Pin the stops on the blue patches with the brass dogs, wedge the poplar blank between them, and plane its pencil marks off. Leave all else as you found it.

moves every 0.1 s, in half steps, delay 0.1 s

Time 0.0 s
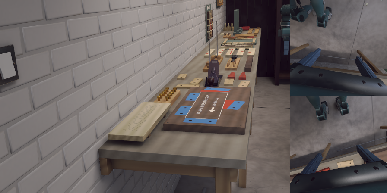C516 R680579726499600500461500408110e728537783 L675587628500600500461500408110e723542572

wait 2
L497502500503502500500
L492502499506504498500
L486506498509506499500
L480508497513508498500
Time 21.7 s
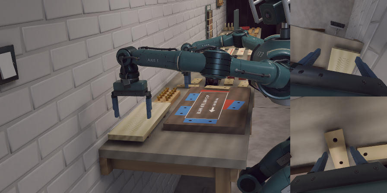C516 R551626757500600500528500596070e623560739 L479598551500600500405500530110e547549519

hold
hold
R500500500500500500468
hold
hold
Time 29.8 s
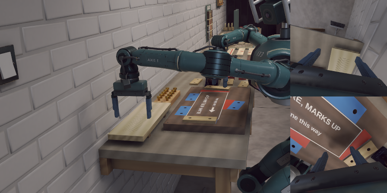C516 R586609693499600500443500582070e646559743 L479598551500600501405500530110e547549519

R573502617502468499500
R579502615502466499500
R581502611502466499500e615572462
R586502608502468499500e603566454
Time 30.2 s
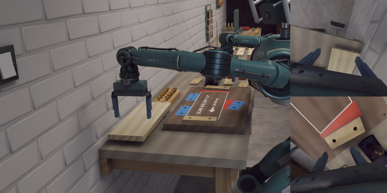C516 R602609717499600500426499567070e674575738 L479598551500600501405500530110e547549519

R591504605500468497500e592542450
R597504603500468497500e593510444
R590502593502472499500e576486448
R577502578502476499500e560476457
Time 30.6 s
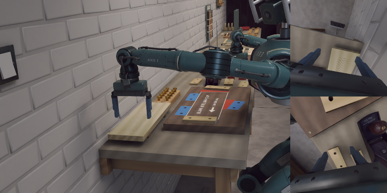C516 R623610740499600499411500546070e693579727 L479598551500600501405500530110e547549519

R554500555502482499500e535476473
R526500526
hold
hold
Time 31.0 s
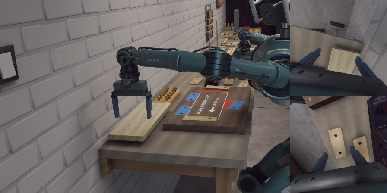C516 R630610747499600500408500539070e698576723 L479598551500600500405500530110e547549519

hold
hold
R500520500e507488495
R499542498e507480493
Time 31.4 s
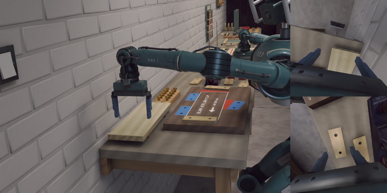C516 R630611747500600500408500539070e698575723 L479598551500600500405500530110e547549519

R499560496
R499566496500500500500
R502558499
R500538500
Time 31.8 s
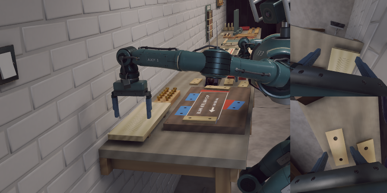C516 R630624746500600500408500539070e700573722 L479598551500600500405500530110e547549519

R500518500
hold
R500500500
hold
R500500500500500500468
hold
